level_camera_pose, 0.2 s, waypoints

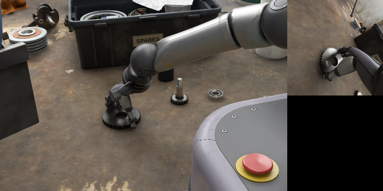R -69 551 826, 3 100 -5, -60 6 80, 81, tips 13 2 105, 17 98 97, 3 98 99, -11 98 97. Camera 561, -2 51 86, 100 4 0
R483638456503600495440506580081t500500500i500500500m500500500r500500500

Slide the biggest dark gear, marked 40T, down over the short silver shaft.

R483637457503600496440505580069t501526499i499489504m500494501r500498501
